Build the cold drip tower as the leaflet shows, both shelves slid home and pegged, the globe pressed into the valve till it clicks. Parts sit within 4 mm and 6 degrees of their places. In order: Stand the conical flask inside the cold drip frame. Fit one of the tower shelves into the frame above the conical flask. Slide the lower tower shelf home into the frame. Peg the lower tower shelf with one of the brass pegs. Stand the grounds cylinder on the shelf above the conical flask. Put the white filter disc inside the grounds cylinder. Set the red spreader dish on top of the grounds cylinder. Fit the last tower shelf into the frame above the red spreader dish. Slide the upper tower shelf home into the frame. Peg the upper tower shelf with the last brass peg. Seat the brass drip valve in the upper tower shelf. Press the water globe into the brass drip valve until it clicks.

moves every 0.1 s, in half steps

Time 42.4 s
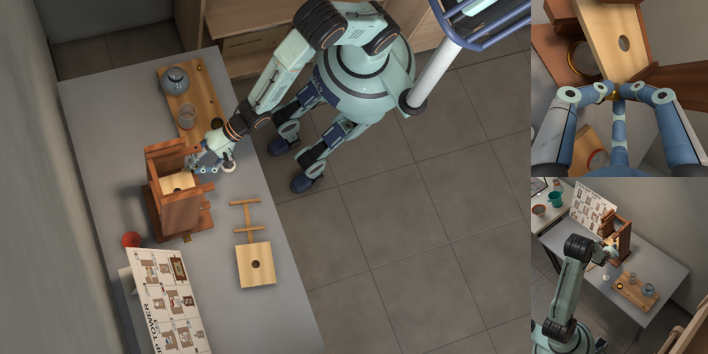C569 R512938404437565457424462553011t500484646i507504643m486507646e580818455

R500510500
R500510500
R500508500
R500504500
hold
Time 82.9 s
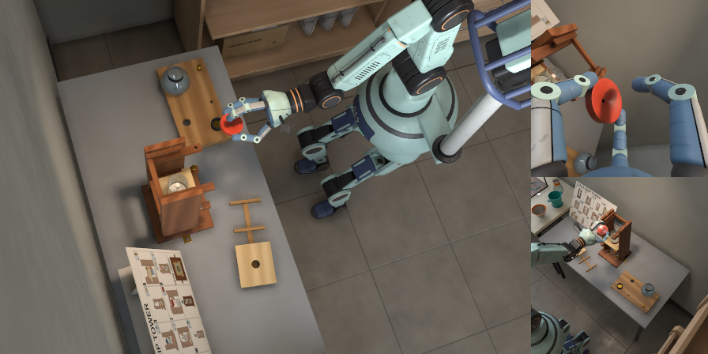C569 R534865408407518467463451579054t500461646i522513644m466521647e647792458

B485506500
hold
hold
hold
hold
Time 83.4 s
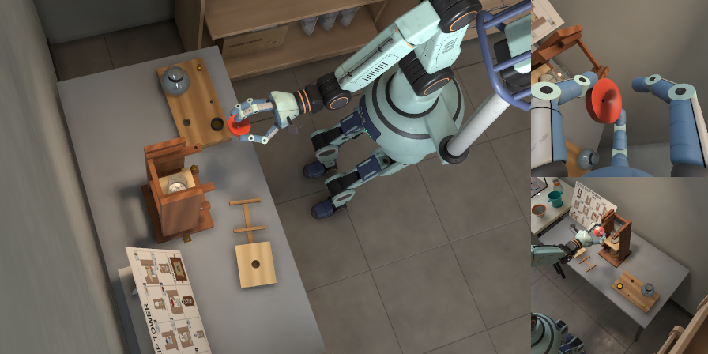C569 R537865408407518467462451579054t500461646i522513644m466521647e651792458

hold
hold
hold
R495532491
R492566482501500497500
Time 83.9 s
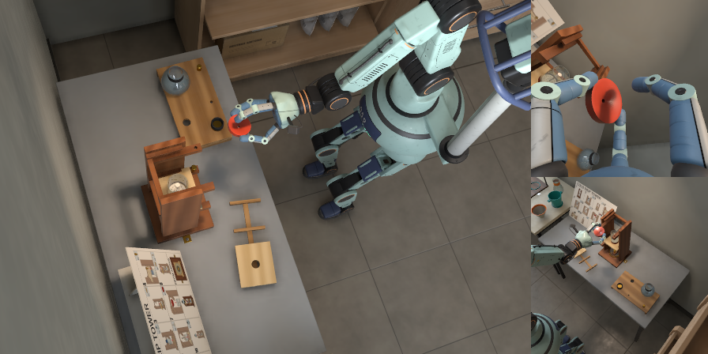C569 R538867408407518467463451579054t500461646i522513644m466521647e649793456

R488586475
R489594474
R492596475
R492596475
R493596476
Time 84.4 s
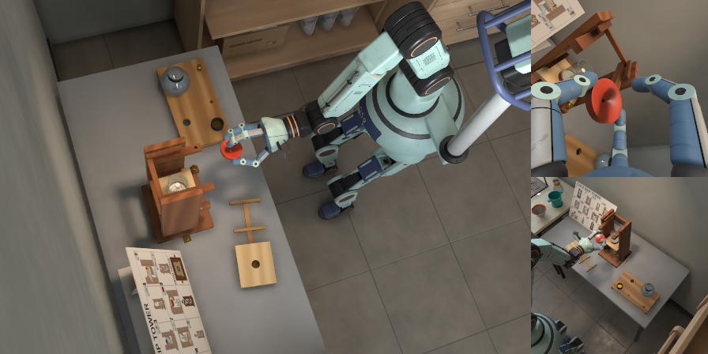C569 R535893401407519467462451579054t500461646i522513644m466520647e627804443

R493596476
R490582478
R479562480
R460534479499500503500
R445514477
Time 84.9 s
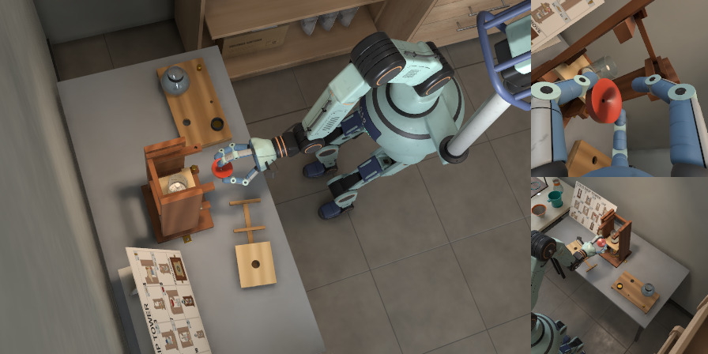C569 R529912395407518468463451579054t500461646i522513644m466520647e612818433

R438504476500500500500
R444500479
R468500489
hold
R501498502
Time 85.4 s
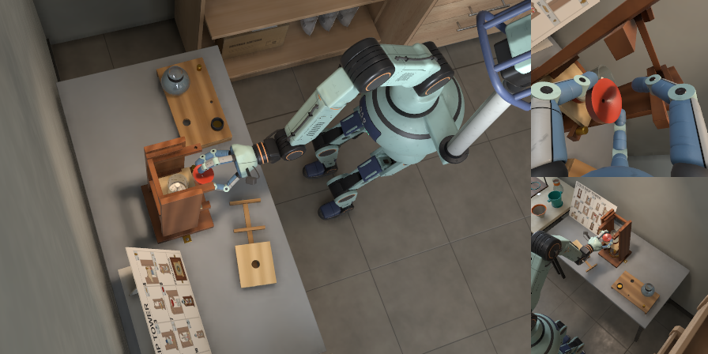C569 R518913390407518468463451579054t500461646i522513644m466520647e609823432

hold
R495500499
R476500491
R457500486
R448500482
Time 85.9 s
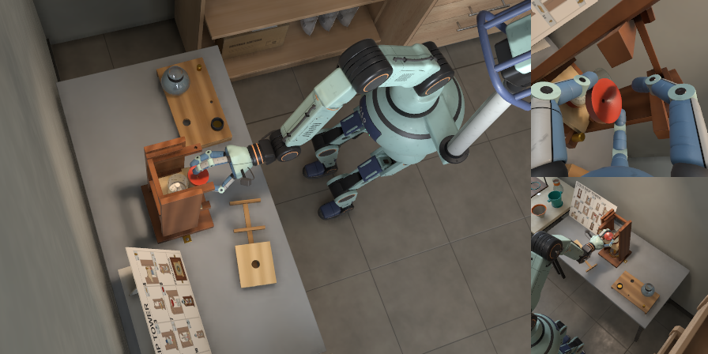C569 R513913389407518468463451579054t500461646i522513644m466520647e607825432

R448500482
R453502486
R463502489
R480508493
R494512497
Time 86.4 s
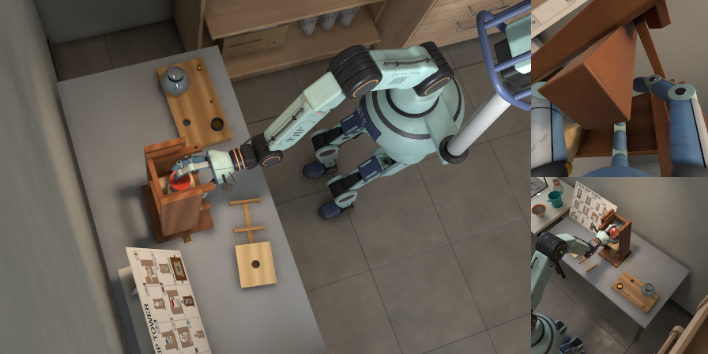C569 R502914385407519468463451579054t500461646i522513644m466520647e603830431

R499514498
R500514500t500507499m507492498
R500510500t500502500m502497500
Rt500499500i501501500m499500500
Rt500497500i503502500m497501500
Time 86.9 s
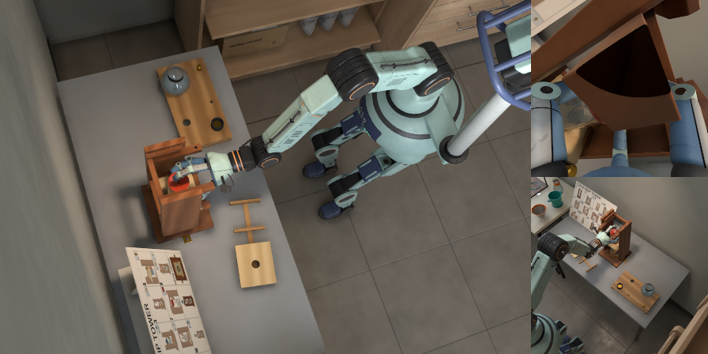C569 R502916385407518468463451579056t500460647i523513644m465522647e602832430

Rt500495500i505503501m496502500
Rt500492500i513507502m493503500
Rt500495500i513507502m495502499
Rt500499500i511506502m499500500
Rt500501500m501499500
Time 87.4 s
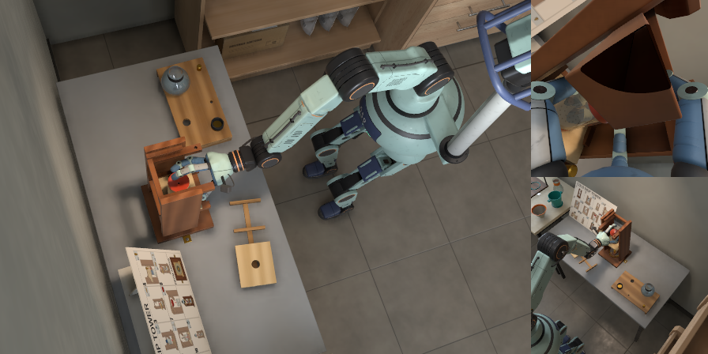C569 R502916385407519468463451579075t500453647i536521646m459524647e602832430

Rm501499500
Ri502501500
hold
hold
R533498513
R567496524
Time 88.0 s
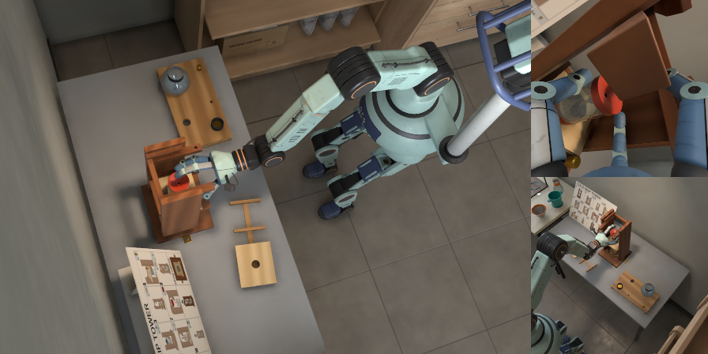C569 R507916387407519467463451579076t500454647i540523647m460523647e603831430

R584492530
R585496531
R575502526501500497500
R560512516503498494500t500494500i505503500m495503500
R545534506505494485500t500482500i516509500m485509500
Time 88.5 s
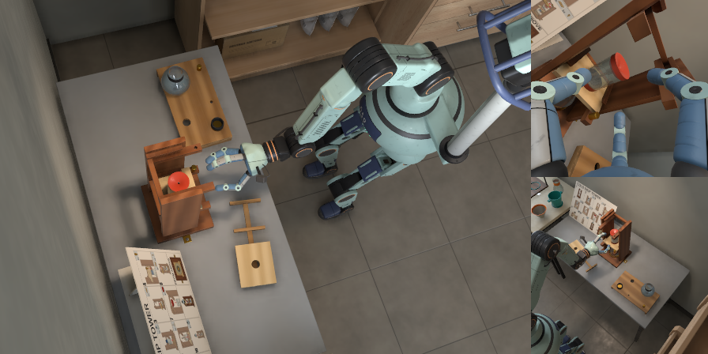C569 R527917393409522466460451577083t500450647i542525647m458525647e609822432

R531556494508492477500t500471500i525514500m475514500
R520564483510490473500t500473500i525514500m475514500
R516562472512486472500
R521554453512484472500t500492499m493504499
R526546434512482472500
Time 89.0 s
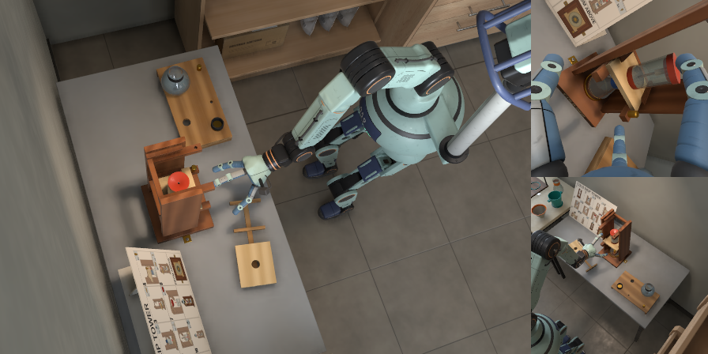C569 R534934384422547460440457567142t500419647i570540647m430540647e609824430

R527542419512482470500t500499500
R526540413511482468500
R522540415511484468500t500501500
R520544419511486468500
R522540430511488468500
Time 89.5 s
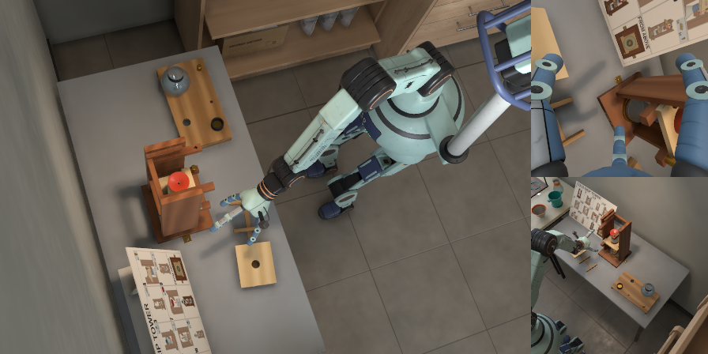C569 R541947361446572456420471552142t500419647i570540647m430540647e610828422

R524536438516490468500
R525528448517490469500
R530524452520492470500
R535520457523494473500
R540518458524494474500
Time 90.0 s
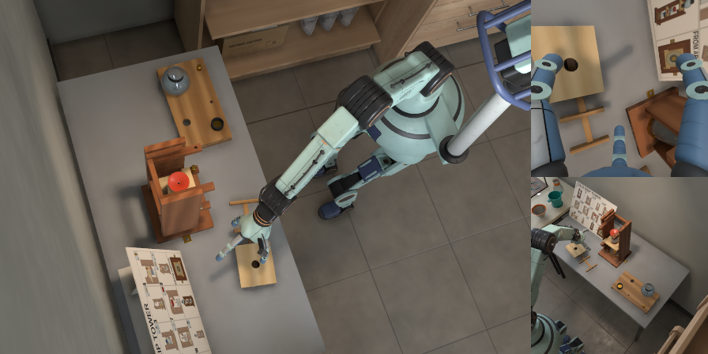C569 R549954348471591469411486542142t500419646i570540647m430540647e610835414

R545516462524494474500
R545512467525494476500
R553510467528496477500
R555510471529496478500
R550508475527496482500
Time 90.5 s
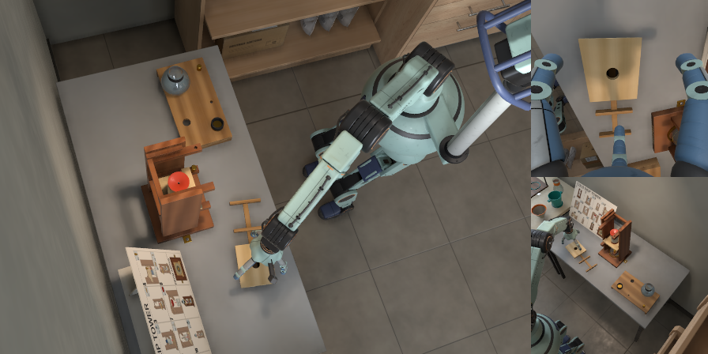C569 R564958340493600493407496536142t500419646i570540647m430540647e613846403

R538506482521498488500
R523504491512498493500
R508502498
hold
hold
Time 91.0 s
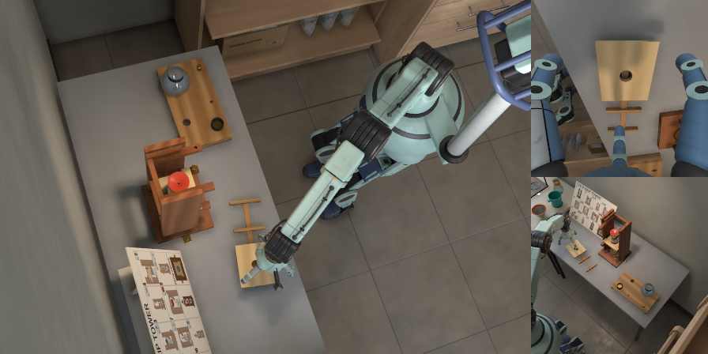C569 R568958338497600501406497535142t500419646i570540647m430540647e614852399

R491526505
R485550511500502500500
R482560513497502499500
R484558512
R489550509
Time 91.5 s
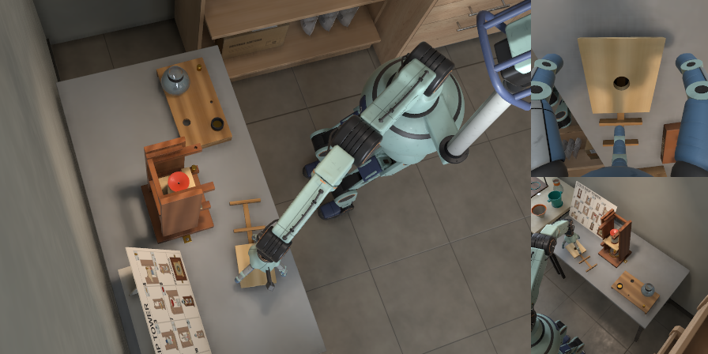C569 R564972341498600500407498536142t500419646i570540647m430540647e611860398

R493542504
R496538500
R498534501
R500520500
R500506500
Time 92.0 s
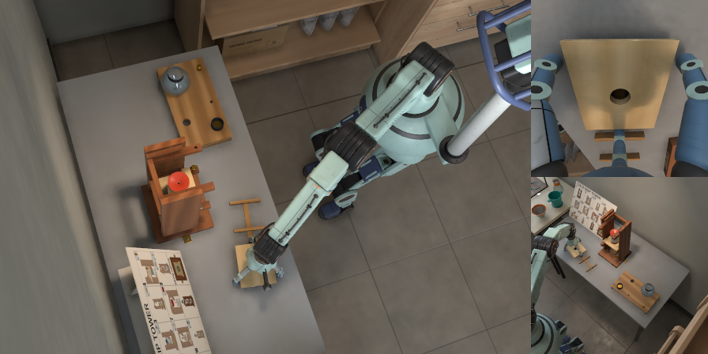C569 R564980341498600500407498535142t500419646i570540647m430540647e610867398

hold
Rt500506500i495498500m505497500
Rt500512500i490494500m510494500
Rt500512500i491495500m510494500
Rt500509500i491495500m509495500
Rt500499501i499499501m501499501
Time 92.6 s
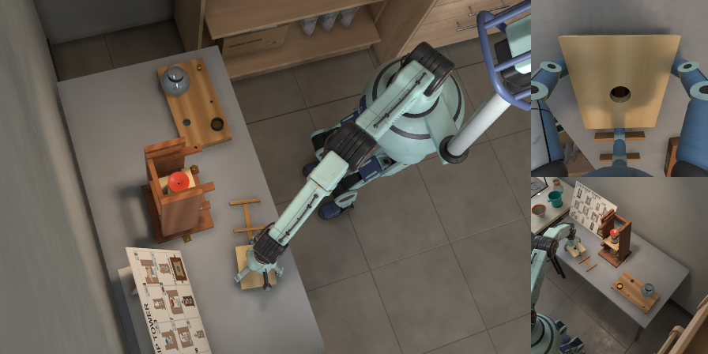C569 R564980341498600500407498535125t500430646i562536647m440535647e610867398

Rt500502502i491494502m507496502
Rt500508503i484489503m515492503
Rt500512502i482488502m517491502
Rt500515501i482488501m517490500
Rt500516501i483487501m515491500
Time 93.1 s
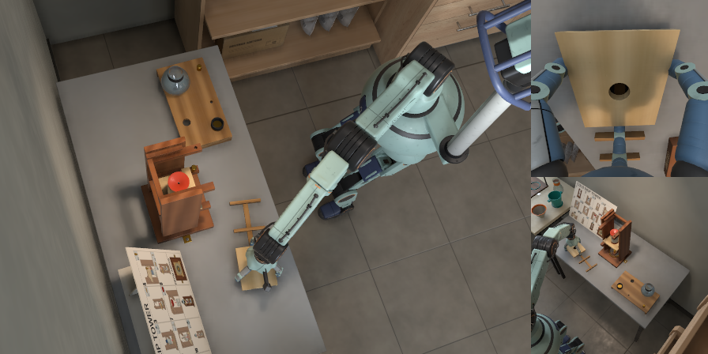C569 R564980341498600500407498535120t500429648i559535648m444532648e610867398

Ri483486501
Ri482485501m512494500
hold
R500496500i483484501
R498472501
R496446505i483483501m511494501
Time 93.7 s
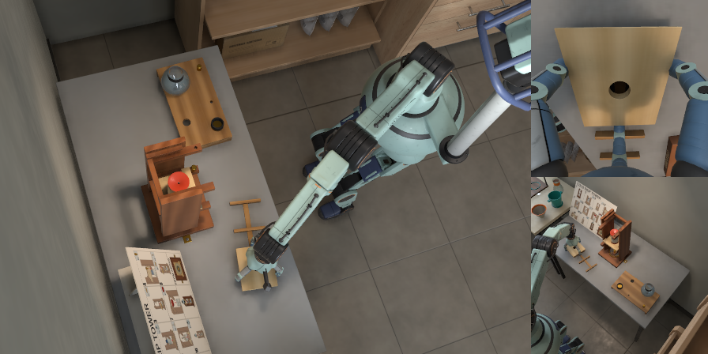C569 R564977341498600500407498535119t500430647i559535647m446531647e610865398

R487430521502498499500
R476426542502496496500t501514502i483482501
R468420553501496495500
R469418558501496495500
R468416560502494496500
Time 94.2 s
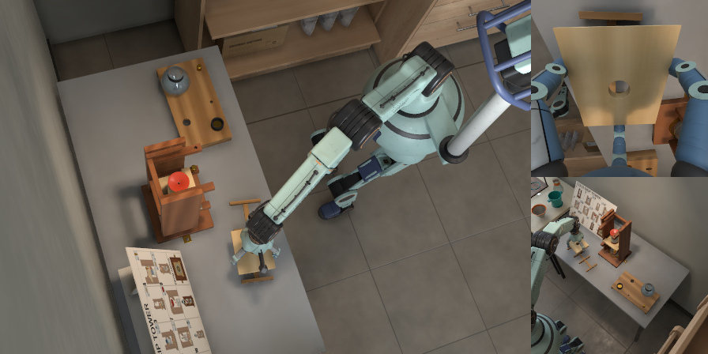C569 R557957352501600500405500533119t500429647i560534647m446531648e608848407

R470416564502494496500t501514502i484483501m509494501
R473414564501494497500
R476418562501494497500
R476416567501494497500t501515502i483482501m508495501
R480418565499494498500t501515502m507495501
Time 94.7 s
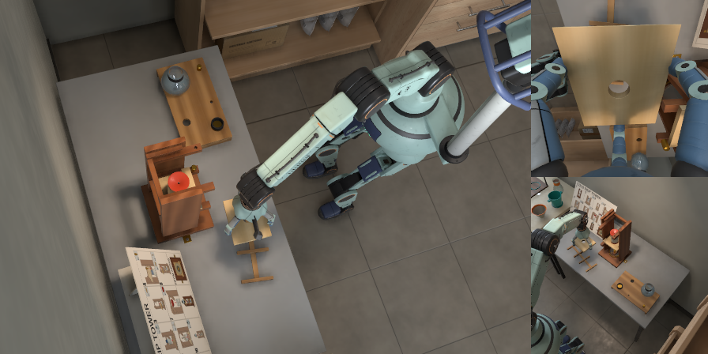C569 R550934370503600500404503527119t500429647i560533647m446530648e608832419

R481414567499494498500t501515502
R486416568500494500500t501515502
R486418568501494502500t501515502m506495500
R486418568499496503500t502515502
R481420567499496503500t502515502
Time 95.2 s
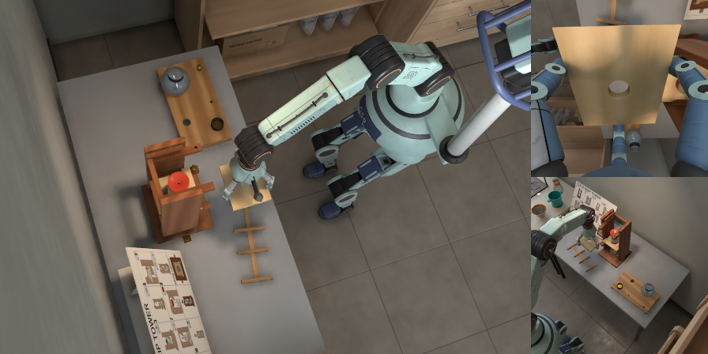C569 R546911389502600499402502521119t500429647i560533647m446530648e614817433

R473424562500496504500t502515502i483483501
R466442545500498504500t502515502m505495501
R461462528500498504500t502515502
R452488505t502515501
R448504491500500500500t502515502
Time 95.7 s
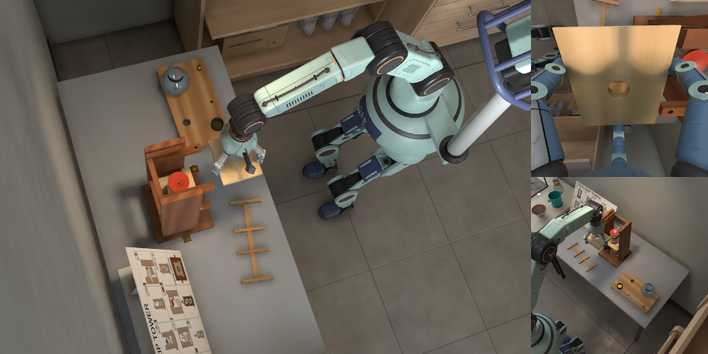C569 R536897399498600498402499519119t500428647i560533647m445530648e613816438

R468508489t502515502
Rt502515502
Rt502515502m505495500
Rt502515502
R496500500t502515502
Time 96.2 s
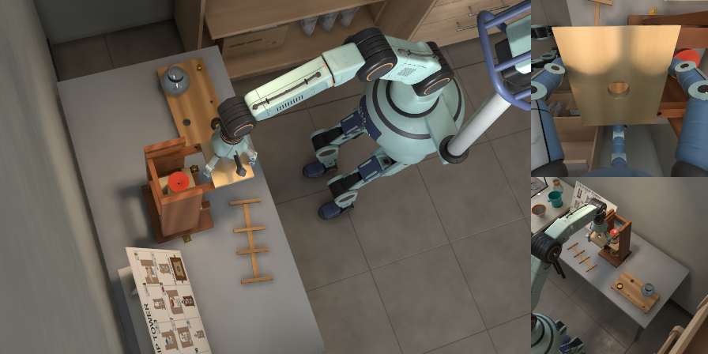C569 R532898397499600498402499519119t500428647i560533647m445529648e609819437

R479502496t502515502
R463502492501502502500t502515502
R456504488t502515502
R456502488t502515502
R461502488t502515502
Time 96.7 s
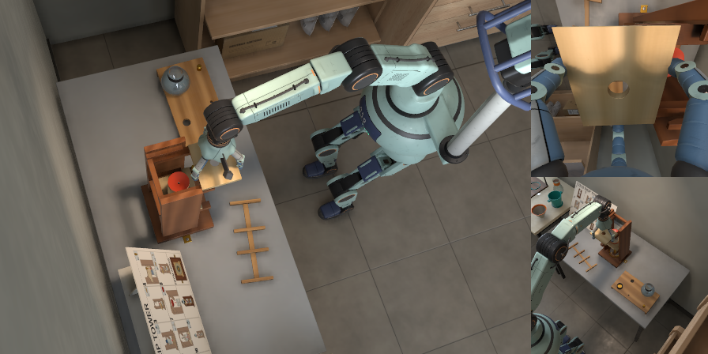C569 R523899395498600499402499520119t500428647i560533647m445529648e602829434

R463502489t502515502
R465500488t502515502
R468502489t502515502i483483501
R480502493t502515502
Rt502515502i484483501
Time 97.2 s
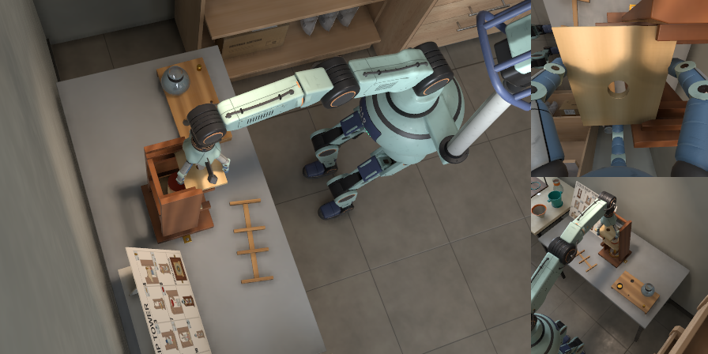C569 R514899392498600499402499520119t500428647i560533647m444528648e594845430

Rt502515502m506497500
Rt502515502
Rt502512502i487489502m505498501
R500500500t501504501i496496501m501499501
Rt500499500i501500500m499500500
Rt500497500i503501500m497501500
Rt500495500i504502500m496502500
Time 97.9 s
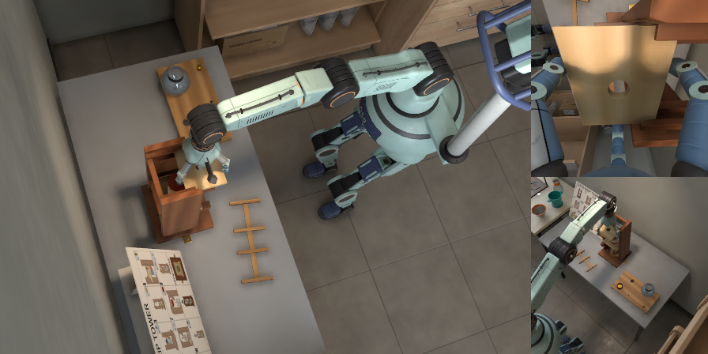C569 R514899392498600499402498520123t500426647i562535647m443529648e594845430

Rt500494500i508505500m490508500
Rt500497500i505503500
Rt500501500i501502500m495506499
Rt500502500m499503499
R502496496499500505500
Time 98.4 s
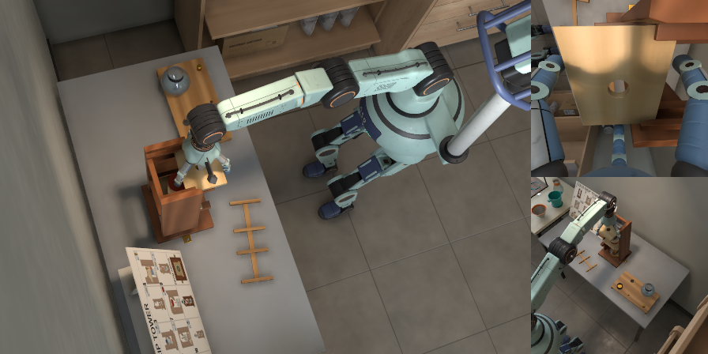C569 R514899392498600499402498520138t500423647i567538647m434537647e594845430

R507490496496500514500i500500499
R513486499495498519500
R518486499493498520500
R528488504495500515500
R540492514
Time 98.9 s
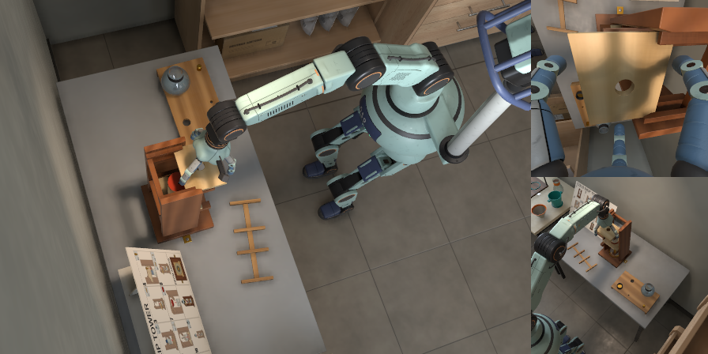C569 R518896392483598494403485520138t500423647i567538646m434538647e606824435

R556494521502504499500
R567492524505508497500
R559492521504514502500
R542496513501518509500t500506500i494497500m505497500
R526500505497518515500t500512500i489494500m510494500
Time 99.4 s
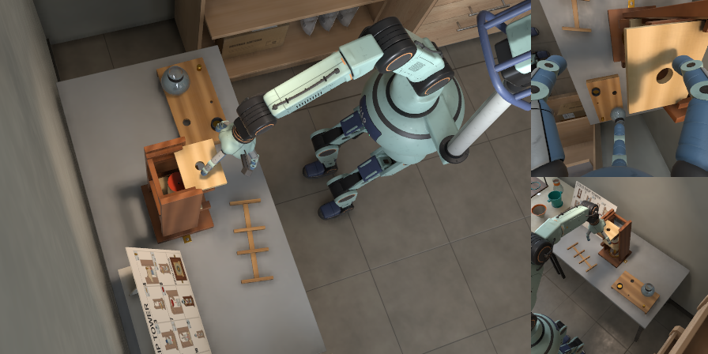C569 R533895397479598498406481529135t500424647i565538646m435537647e619810440

R518500503494518517500t500511500i489494500m510495500
R510500501493516516500t500508500i490494500m509495500
R501502497492514514500t500505500i489494500m510495500
R496504498490512515500t500505500i489494500m509494500
R496504498490512515500t500506500i489494500m509494500
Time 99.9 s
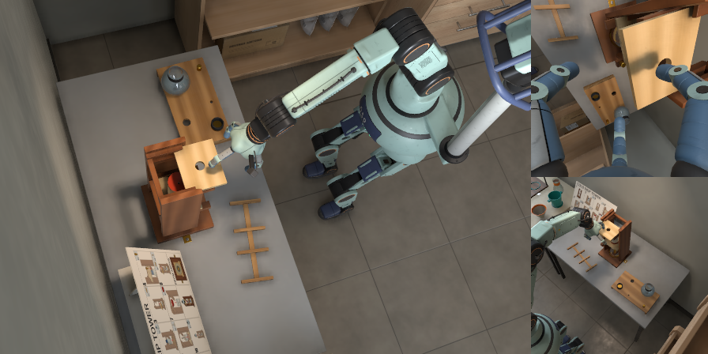C569 R534895397464593495415470544100t500438647i548528646m451529647e626804442

R496502498489512513500t500507500i489494500m510494500
R497502499487512514500t500508500i490494500m510494500
R497502499486512513500t500509500i490494500m510494500
R498502497485510511500t500509500i495497500m511494500
R496502498484510512500t500509500i496497500m505498500
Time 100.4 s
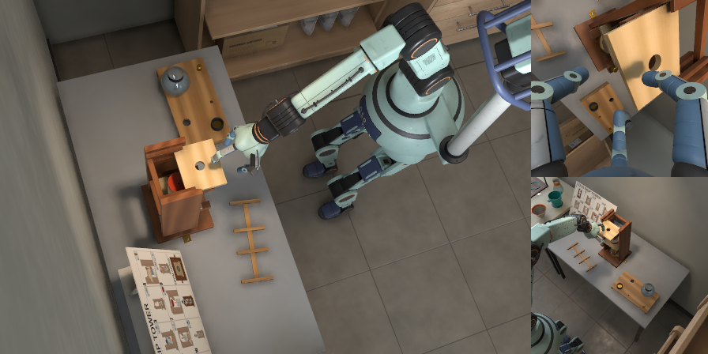C569 R533896397452587489425466557070t500451647i534520647m465520647e630802444

R497504499484510512500t500512500i497498500m505498500
R497504499483508510500t500508500i500499500m501499500
R494502497484508509500t500509498i486492496m515491495
R483502494488506507500t500504500i498499500m501499500
R471504489490504503500t500511497i487493496m512493496
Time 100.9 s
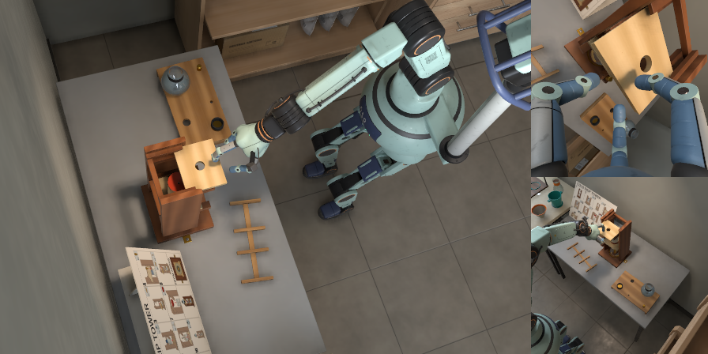C569 R531896396443580481433468567046t500464646i525514645m475514645e631801445

R455502482494502501500t500501501i505503502m494503502
R444502479
R444502479m493505502
R449502484t500498500
R462500487t500499500
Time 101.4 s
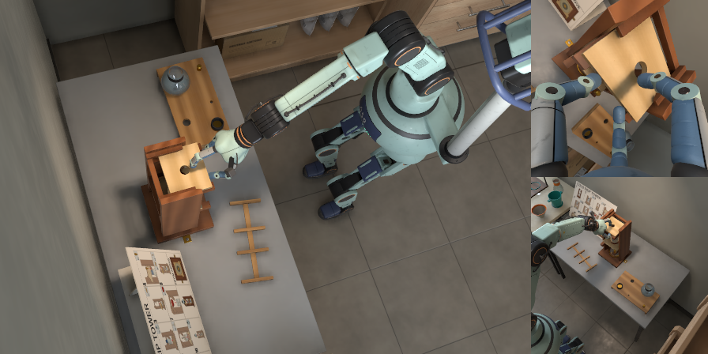C569 R517897391443579480434470569053t500465647i530517647m470517647e621808441

R476498491
R488500495
hold
Rm501501500
hold
R503500501m502502500
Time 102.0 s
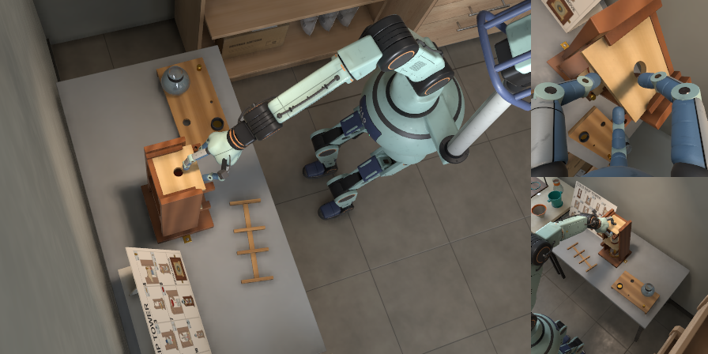C569 R514897389442579480434470569055t500465647i530517647m469517647e619810440

R525496511
R548492523t500506500i495497500m506498500
R552492537500502500500t500511500m509494500
R540498549500504500500t500505500i495497500m504497500
R526506564498506501500t500505500i495497500m504497500
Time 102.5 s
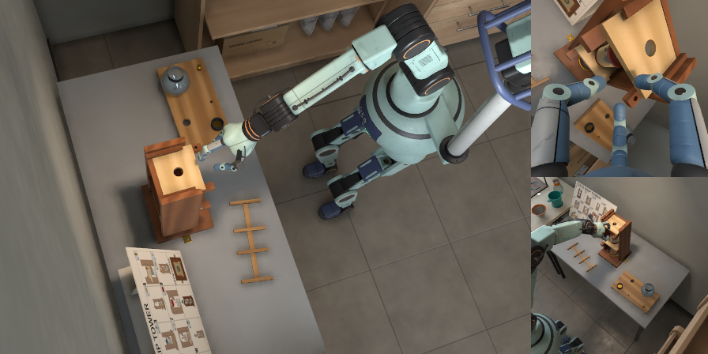C569 R523896397442579480435470570041t500473647i526515647m476514647e627803445

R516514579498508501500t500507498i491495497m508495497
R506528589498508501500t500521491i475486487m525485487
R500542595499510503500t500505498i493496497m507496497
R494552594499510503500t500494502i506503503m493504503
R492558590499510503500t500488505i513507507
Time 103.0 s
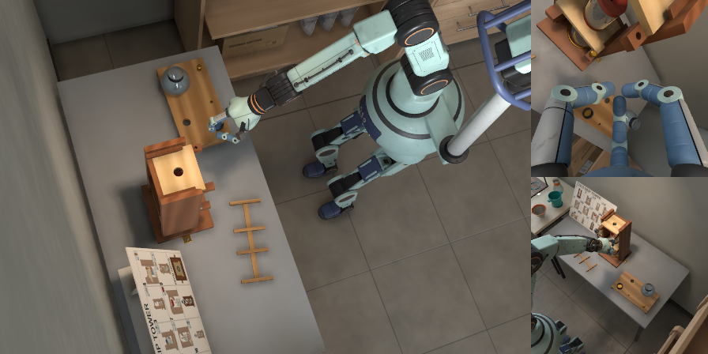C569 R525905421438577484442470575016t500482644i513508643m487507643e628801452

R491560588499510503500
R490558587499510503500t500498501
R492560590502510503500
R495560591502510503500
R495558591500510504500
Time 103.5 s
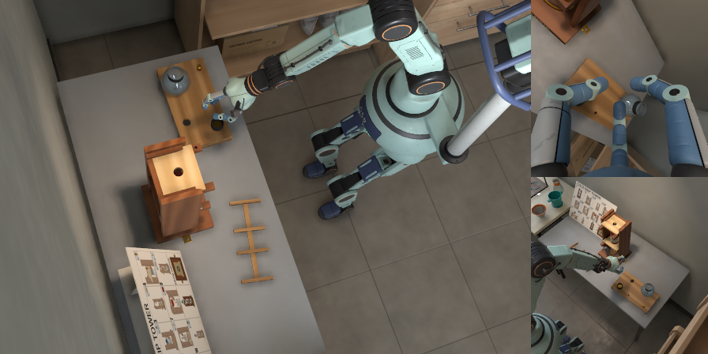C569 R524921445435575489450468580033t500475647i521512647m479512646e619806457

R497560590499510505500
R498560589500510504500
R501562590501510506500
R503560589501512506500
R504560586501512506500
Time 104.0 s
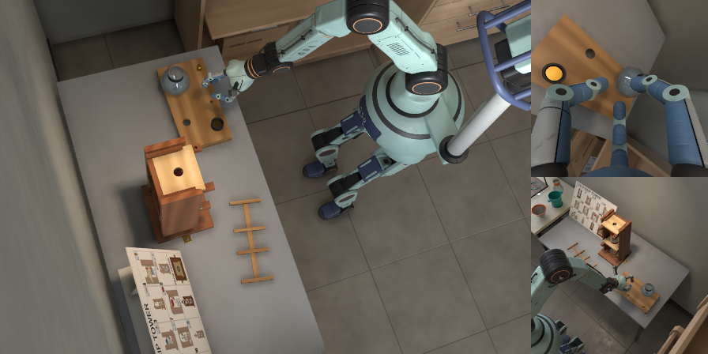C569 R523938470430572495459466585033t500475647i521512647m479512646e607815467

R505562588501512506500
R506560587500512507500
R507560588501512509500
R509558587502510508500
R509552576501510506500
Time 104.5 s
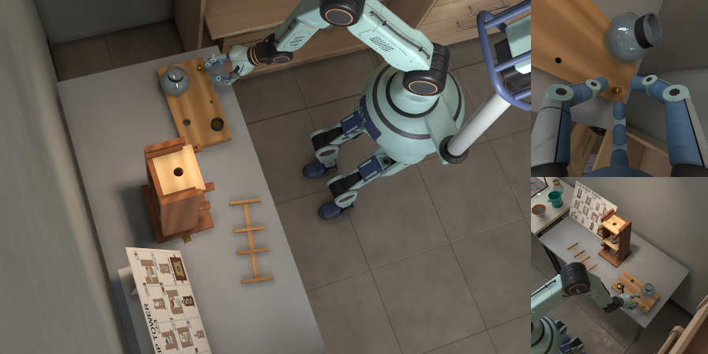C569 R525954494426567503471464588033t500475647i521512647m479512646e596829481

R508540558501508506500
R504522530
R501506509
R500500500
hold
